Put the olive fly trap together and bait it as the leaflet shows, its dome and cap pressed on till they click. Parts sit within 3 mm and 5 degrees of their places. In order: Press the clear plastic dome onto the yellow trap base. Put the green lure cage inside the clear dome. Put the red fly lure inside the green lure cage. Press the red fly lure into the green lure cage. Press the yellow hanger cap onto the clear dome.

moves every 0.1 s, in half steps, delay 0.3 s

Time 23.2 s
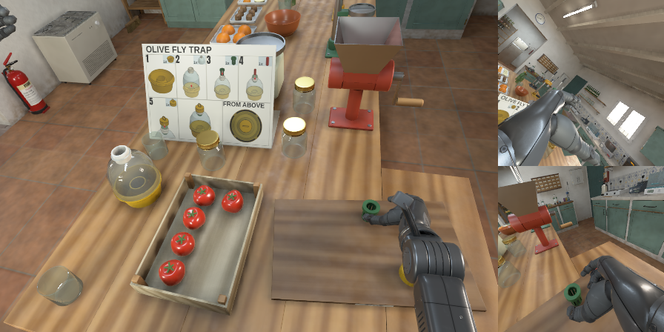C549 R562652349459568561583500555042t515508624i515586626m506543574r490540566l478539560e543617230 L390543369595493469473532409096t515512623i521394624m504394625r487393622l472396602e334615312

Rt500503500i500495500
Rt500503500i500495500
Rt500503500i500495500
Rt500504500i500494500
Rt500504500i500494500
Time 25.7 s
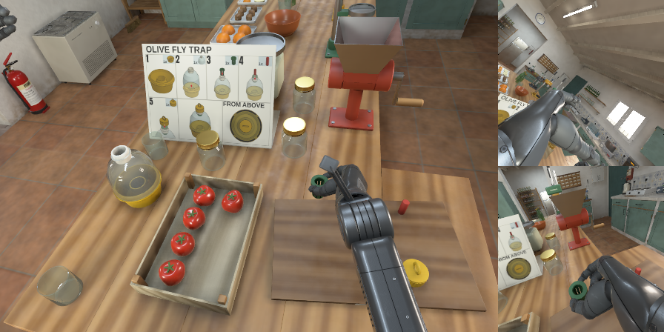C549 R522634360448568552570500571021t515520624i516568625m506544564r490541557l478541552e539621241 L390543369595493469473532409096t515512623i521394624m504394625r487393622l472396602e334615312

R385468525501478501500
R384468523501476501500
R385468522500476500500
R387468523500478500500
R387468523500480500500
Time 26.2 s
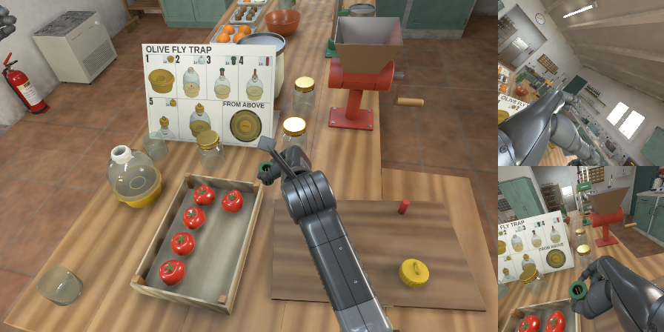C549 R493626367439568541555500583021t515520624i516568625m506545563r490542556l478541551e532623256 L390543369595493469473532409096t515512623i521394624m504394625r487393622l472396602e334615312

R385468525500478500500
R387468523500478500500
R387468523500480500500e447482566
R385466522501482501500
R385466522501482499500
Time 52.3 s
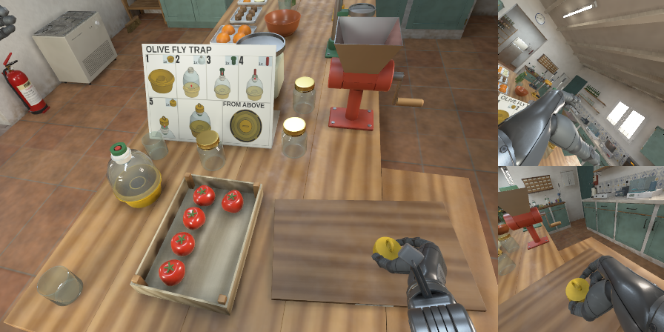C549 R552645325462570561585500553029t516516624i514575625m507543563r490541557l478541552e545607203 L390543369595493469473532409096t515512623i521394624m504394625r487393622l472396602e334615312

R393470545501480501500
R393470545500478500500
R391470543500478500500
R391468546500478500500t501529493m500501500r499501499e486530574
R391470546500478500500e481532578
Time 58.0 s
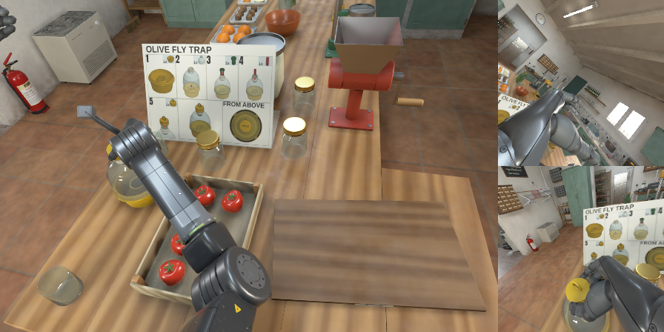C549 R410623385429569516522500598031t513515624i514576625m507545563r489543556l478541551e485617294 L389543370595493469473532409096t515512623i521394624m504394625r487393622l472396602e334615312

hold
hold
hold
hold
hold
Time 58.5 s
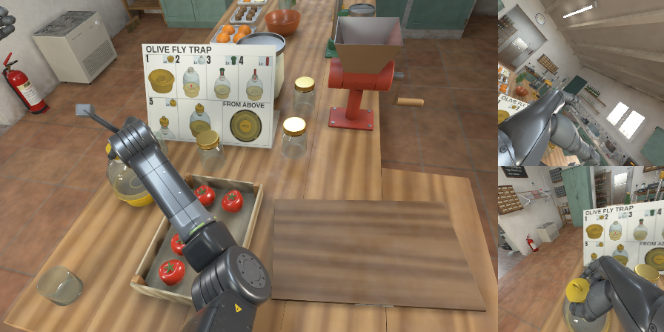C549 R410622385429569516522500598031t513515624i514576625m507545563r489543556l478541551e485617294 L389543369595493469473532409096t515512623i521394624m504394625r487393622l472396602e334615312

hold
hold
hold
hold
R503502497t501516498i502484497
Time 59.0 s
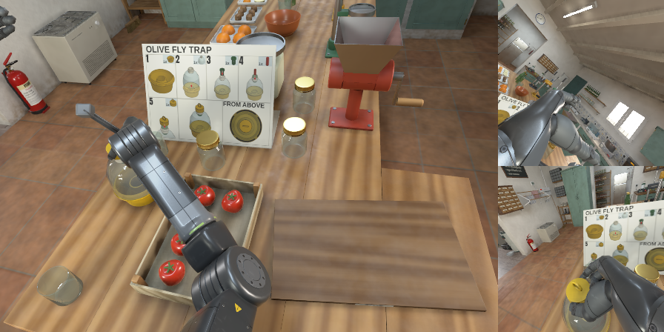C549 R410622385429569516522500598031t513515624i514576625m507545563r489543556l478541551e485617294 L389543369595493469473532409096t515512623i521394624m504394625r487393622l472396602e334615312

R503504497t501500500i500499500
R503504497t500499500i500501500
Rt500499500i500501500
R503496497t500499500i500501500
R506492495t500498500i500502500
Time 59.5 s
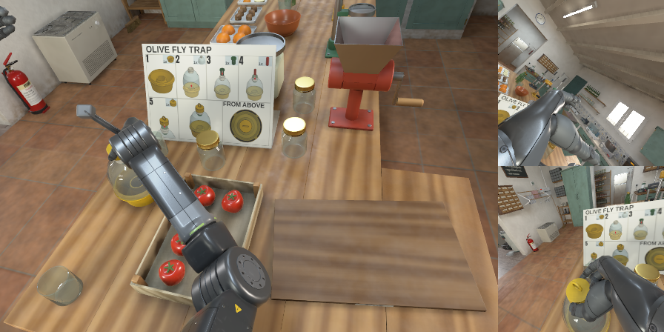C549 R410623385429569516522500598033t513513624i514577625m507545563r489543556l478541551e485617294 L389543369595493469473532409096t515512623i521394624m504394625r487393622l472396602e334615312

R513478494t501494500i501508500m500499504r500499504l500499503
R523464493t501490500i501515500m500498507
R542450490t502486500i502519499m500498507r500498507l501498506e534480505
R560446484t501484499i501516499m500500506r500500504l501499503e549480501
R579448480t501486498i500512498m500500505r500501503l500500503
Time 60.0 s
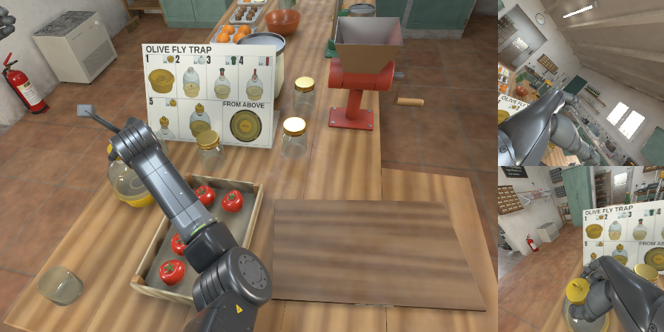C549 R412620385429569516522500598041t513508624i514584625m507544565r490542558l478541552e486617294 L389543369595493469473532409096t515512623i521394624m504394625r487393622l472396602e334615312

R586456479i500506499r500500502l500500502
R585462481r500500502
R578466482l501500502
R562476482t500499500r500499501
R549482486l501500501
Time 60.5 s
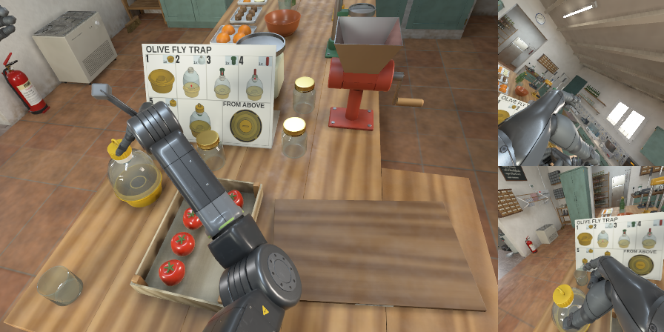C549 R429609381429569516522500598071t515489623i515606624m507543574r490542564l478540558e500613292 L390543369595493469473532409096t515512623i521394624m504394625r487393622l472396602e334615312

R527490492r500499501
R513494496
hold
hold
hold
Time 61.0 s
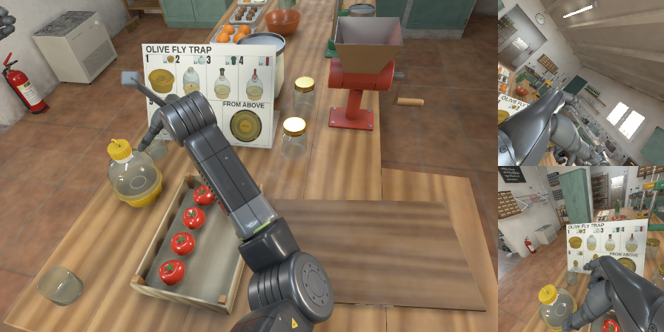C549 R441604378429569516522500598072t515487623i515606624m507543574r490540565l479539559e507613289 L390543369595493469473532409096t515512623i521394624m504394625r487393622l472396602e334615312

hold
hold
hold
hold
hold
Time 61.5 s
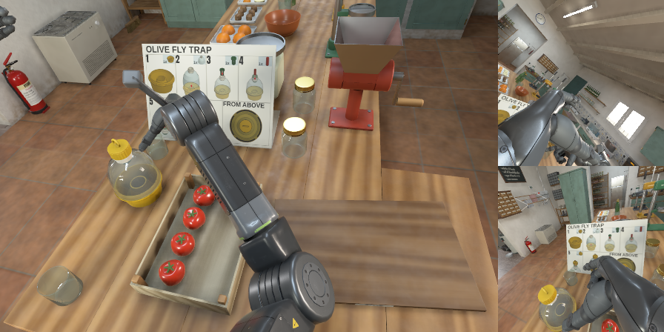C549 R441604378429569516522500598072t515487623i515606624m507543574r490540566l479539559e507613289 L389543369595493469473532409096t515512623i521394624m504394625r487393622l472396602e334615312

hold
hold
hold
hold
hold
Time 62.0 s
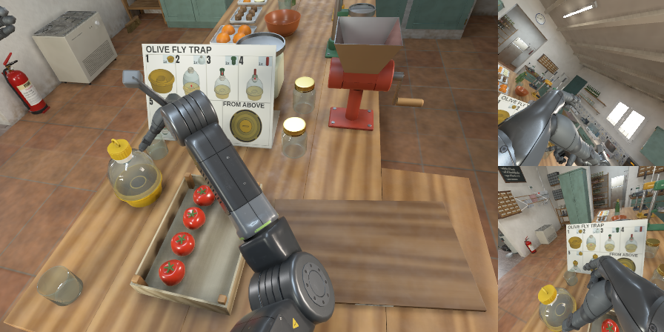C549 R441604378429569516522500598072t515487623i515606624m507543574r490540566l479539559e507613289 L389543369595493469473532409096t515512623i521394624m504394625r487393622l472396602e334615312

done
